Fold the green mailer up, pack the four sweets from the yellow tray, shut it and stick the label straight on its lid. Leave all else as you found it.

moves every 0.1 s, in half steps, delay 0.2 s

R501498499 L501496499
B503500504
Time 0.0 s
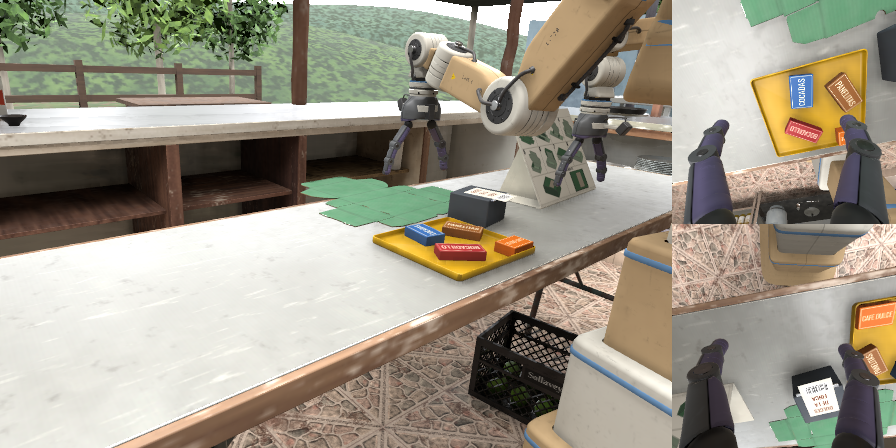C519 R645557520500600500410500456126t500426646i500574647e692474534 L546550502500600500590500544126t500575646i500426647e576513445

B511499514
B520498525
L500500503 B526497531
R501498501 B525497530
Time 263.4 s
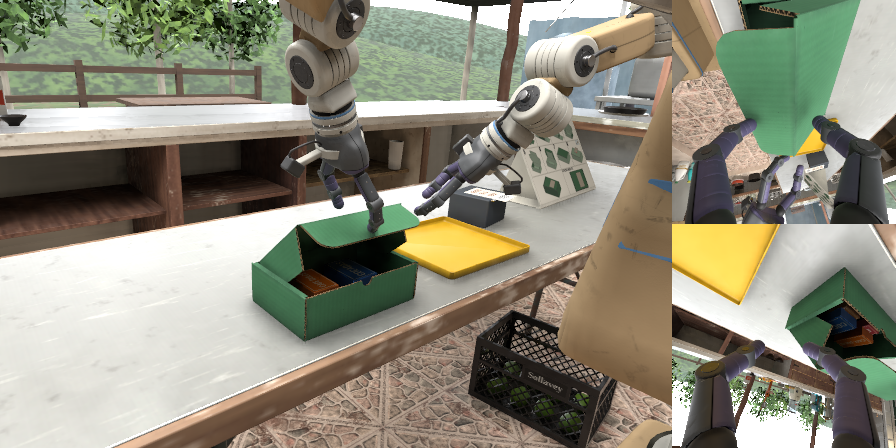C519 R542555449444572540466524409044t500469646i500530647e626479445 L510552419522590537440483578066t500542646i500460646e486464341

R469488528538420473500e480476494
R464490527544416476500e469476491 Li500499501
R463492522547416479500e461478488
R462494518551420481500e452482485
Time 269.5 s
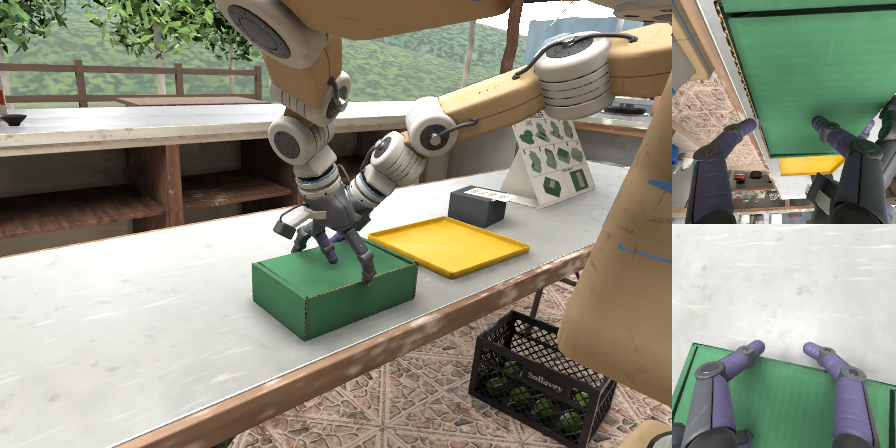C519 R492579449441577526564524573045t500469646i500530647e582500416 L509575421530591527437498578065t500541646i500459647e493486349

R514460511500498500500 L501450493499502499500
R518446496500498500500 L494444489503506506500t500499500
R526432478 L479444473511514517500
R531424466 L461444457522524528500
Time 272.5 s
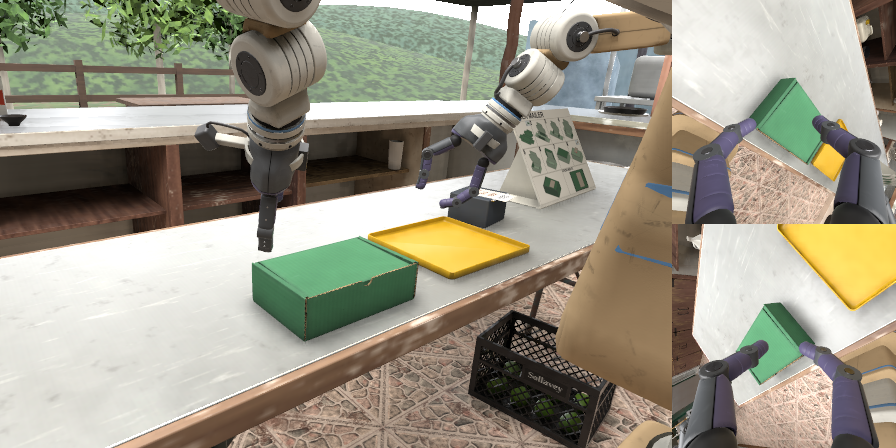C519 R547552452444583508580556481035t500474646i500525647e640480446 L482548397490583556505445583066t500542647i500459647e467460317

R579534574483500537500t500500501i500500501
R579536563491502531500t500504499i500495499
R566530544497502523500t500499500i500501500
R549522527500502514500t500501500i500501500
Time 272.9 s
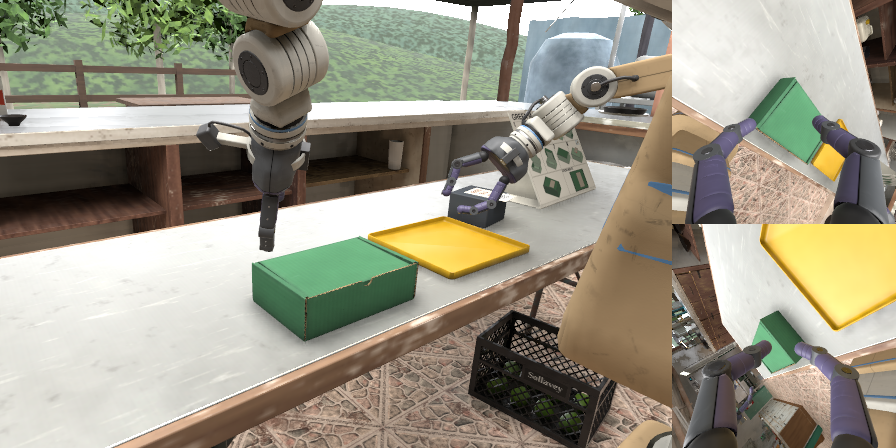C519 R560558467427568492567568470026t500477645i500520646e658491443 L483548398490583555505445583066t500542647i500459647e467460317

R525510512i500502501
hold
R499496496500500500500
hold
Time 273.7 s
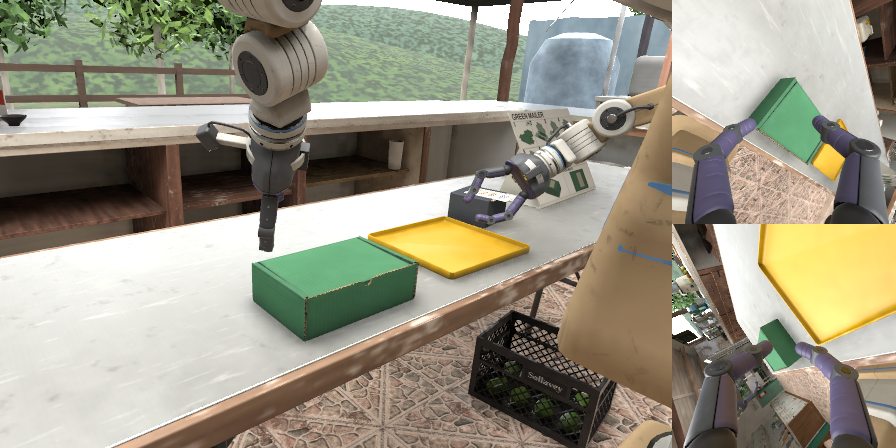C519 R573564475418557491556576467026t500479646i500521647e663496440 L482548398490583555505445583066t500542647i500459647e467460317

B517458499
B521449499
B523444499
B524443499
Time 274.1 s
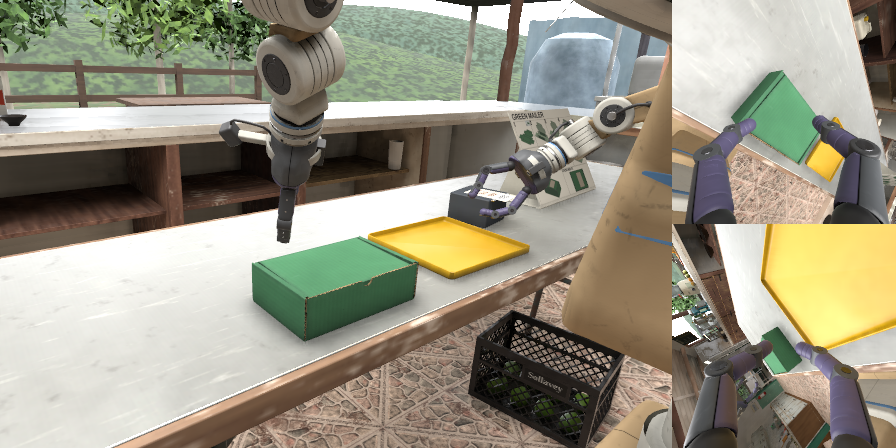C519 R579564486418557491557576467026t500479646i500521647e669496452 L488548409490582556505445583066t500542647i500459647e474460329

B524443498
B521449498
B517458499
B513468500
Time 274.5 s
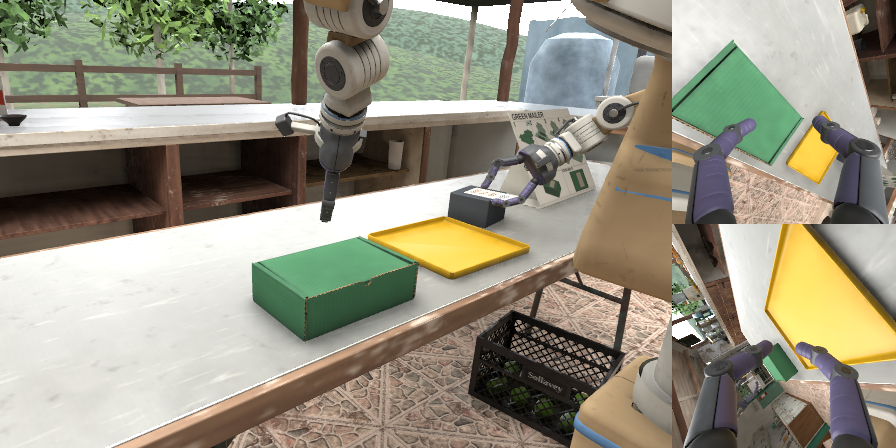C519 R593564509418557491556576467026t500479646i500521647e682496474 L501548432490583555506445583066t500542647i500459647e486460351

B508481500
hold
hold
hold
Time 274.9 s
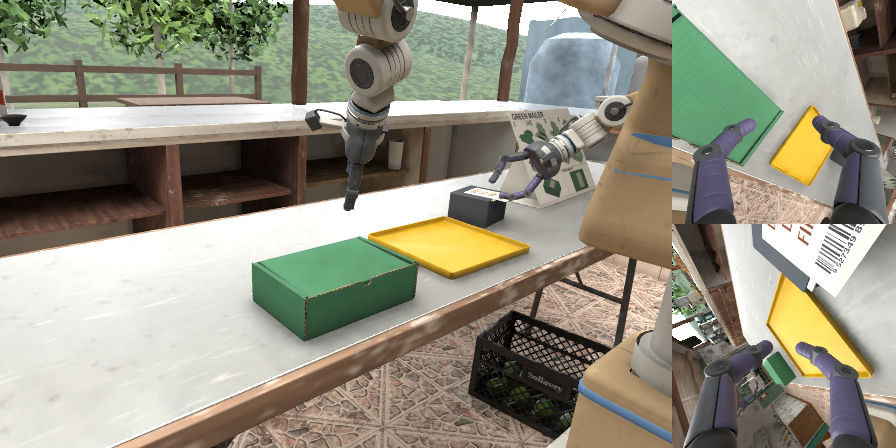C519 R600564523418557491556576467026t500479646i500521647e690496486 L509548445490583555506445583066t500542647i500459647e493460364

hold
hold
hold
hold
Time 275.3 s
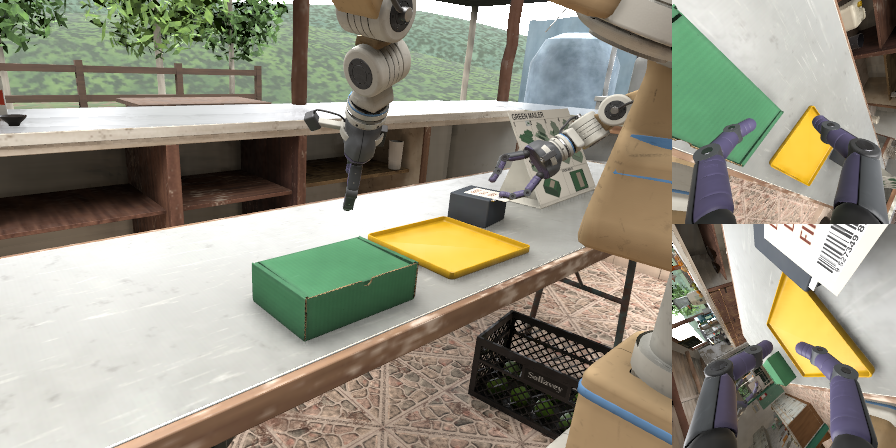C519 R600564522418557491556576467026t500479646i500521647e690496487 L509548445490582556506445583066t500542647i500459647e493460365

hold
hold
hold
R528510509498506516500
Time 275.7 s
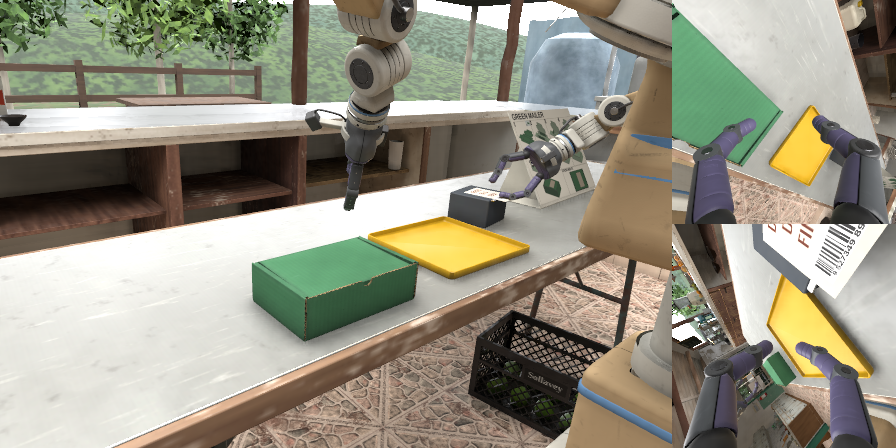C519 R600564522418557491556576467026t500479646i500521647e690496486 L509548445490583556506445583066t500542647i500459647e493460365

R562524520501514530500
R600536536515518538500
R614536542529520538500
R595526528534518531500
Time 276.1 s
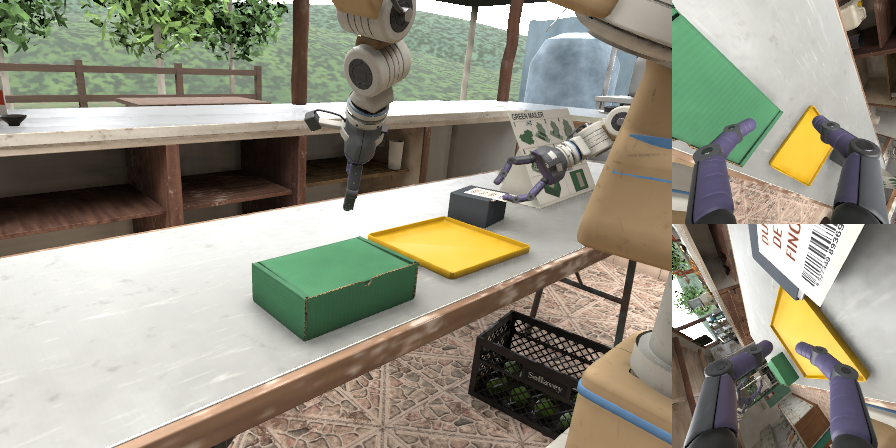C519 R605567525413549495547581464026t500479646i500521647e694500484 L509548445490583555506445583066t500542647i500459647e493460365

R562516509530516521500
R531504500518510513500
hold
hold
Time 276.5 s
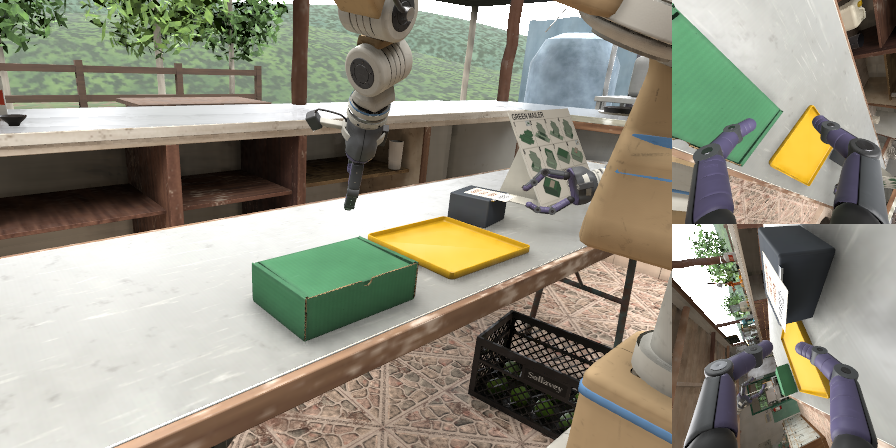C519 R624572531405528514525594478026t500479646i500521647e700512476 L509548445490583556506445583066t500542647i500459647e493460364

hold
hold
hold
R496496496
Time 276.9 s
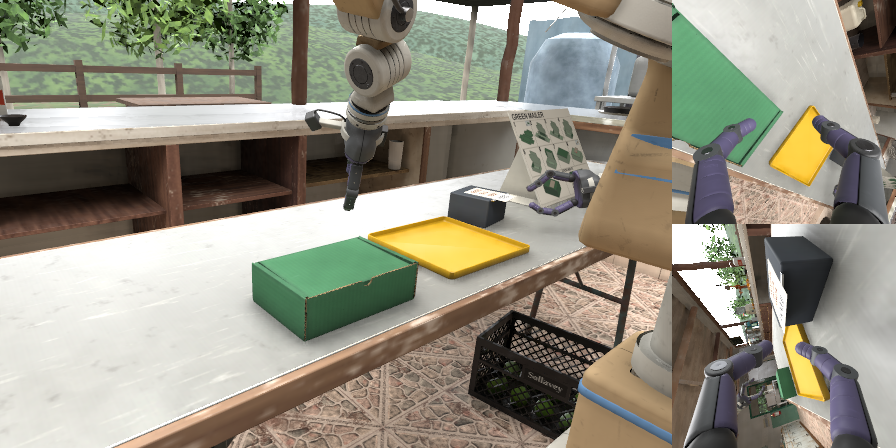C519 R625572532405526516523595481026t500479646i500521647e701514475 L509548445490583555506445583066t500542647i500459647e493460365

R494496494
hold
hold
hold
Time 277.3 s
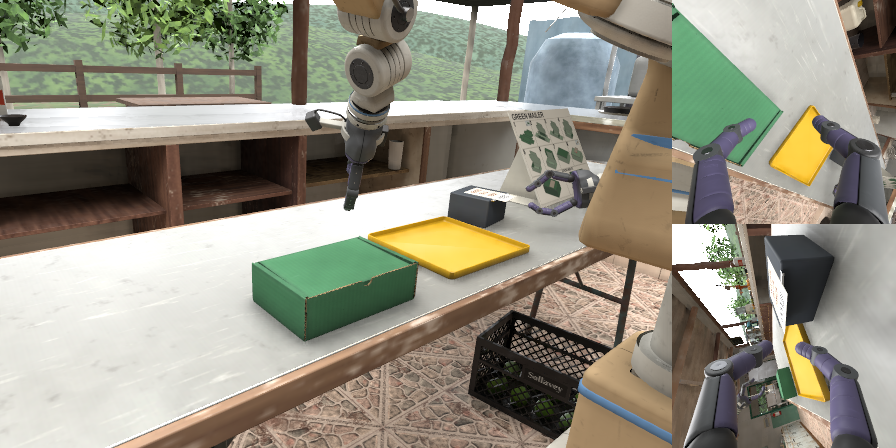C519 R625572531405526516522595481026t500479646i500521647e701514475 L509548445490583555506445583066t500542647i500459647e493460365

R487504507
R474512520
R469512522
R472508520
R474504517
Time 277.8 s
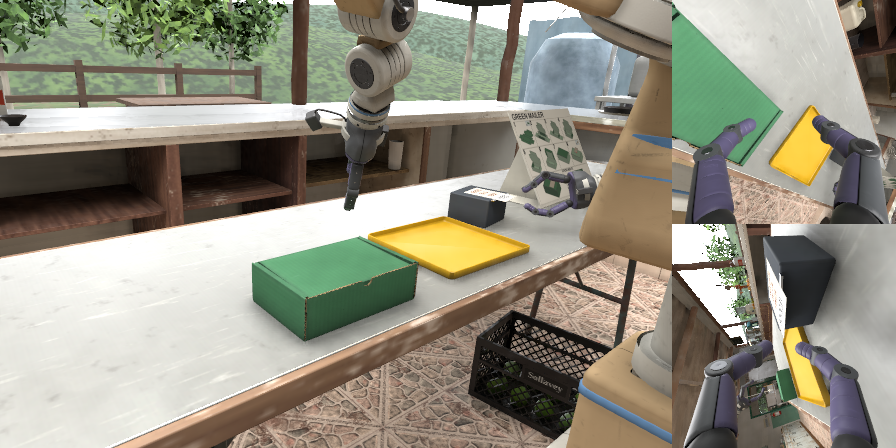C519 R622574533405525516522596481026t500479646i500521647e697516476 L509548445490583556506445583066t500542647i500459647e493460364

R477500517
R480498514
R483498511
R489496506
